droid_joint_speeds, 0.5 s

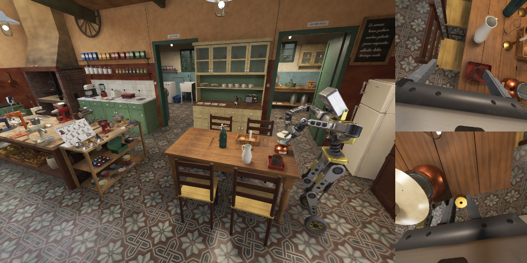R joints 103 70 -107 115 -88 84 -138, 384 -311 237, 0 0 -100, 3 -100 0, 25. L joints -14 119 25 118 97 -59 44, 456 319 398, 53 0 -85, -1 -100 0, 110. Torso joints 460. Base. Camera 681 1789 1084, 35 -84 -41, -93 -37 -3

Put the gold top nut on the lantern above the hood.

[0.25, -0.56, 0.19, -0.10, 0.37, 0.20, -0.45, 0.86, 0.00, 0.00, 0.00, 0.00, 0.00, 0.00, 0.00, 0.00, -0.001, 0.000, 0.000, 0.000]
